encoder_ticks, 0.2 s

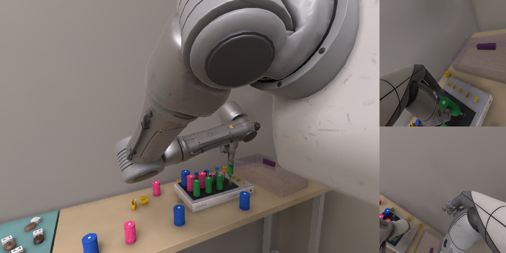R joints 91 72 -46 122 -95 99 -111, 485 -181 530, 0 0 -100, 100 0 0, 104, tips 9 -10 133, 25 112 135, 7 113 135, -11 113 131. L joints 50 18 -71 109 19 -84 65, 545 -107 150, 0 0 -100, -90 45 0, 11, tips 15 -31 134, 17 -67 135, 7 -49 68, -11 -47 61. Torso joints 826. Base. Camera -109 379 466, 88 -42 -21, -43 -90 -2
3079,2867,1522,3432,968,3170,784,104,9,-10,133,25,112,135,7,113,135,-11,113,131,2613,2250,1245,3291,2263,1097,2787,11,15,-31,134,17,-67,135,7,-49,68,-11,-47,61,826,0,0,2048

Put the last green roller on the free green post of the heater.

3079,2867,1522,3432,968,3170,784,104,9,-10,133,25,112,135,7,113,135,-11,113,131,2596,2246,1232,3266,2243,1125,2785,0,16,-42,131,19,-57,132,7,-49,68,-11,-47,61,826,0,0,2048
